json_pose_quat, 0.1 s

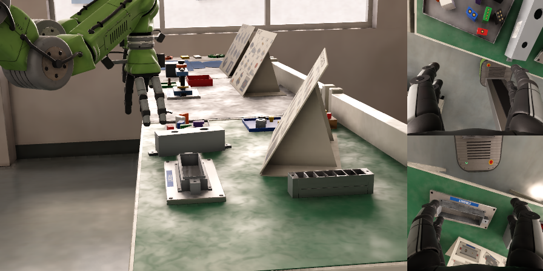R 316 -42 162, 0 0 -100, 0 100 0, 126, tips 18 -74 147, 18 74 147, -18 74 147, -18 -74 147. L 406 314 185, 0 0 -100, 0 -100 0, 126, tips 18 74 147, 18 -74 147, -18 -74 147, -18 74 147. Base. Camera -33 -1210 412, 38 89 -24, 92 -40 -3
{"right": {"position": [0.316, -0.042, 0.162], "rotation": [0.001, 0.000, -1.000, 0.001], "gripper": 0.126, "thumb": [0.018, -0.074, 0.147], "index": [0.018, 0.074, 0.147], "middle": [-0.018, 0.074, 0.147], "ring": [-0.018, -0.074, 0.147]}, "left": {"position": [0.406, 0.314, 0.185], "rotation": [0.000, 1.000, 0.000, -0.001], "gripper": 0.126, "thumb": [0.018, 0.074, 0.147], "index": [0.018, -0.074, 0.147], "middle": [-0.018, -0.074, 0.147], "ring": [-0.018, 0.074, 0.147]}, "base": [0.000, 0.000, 0.000]}

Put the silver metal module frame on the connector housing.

{"right": {"position": [0.315, -0.041, 0.141]}, "left": {"position": [0.406, 0.313, 0.164]}}
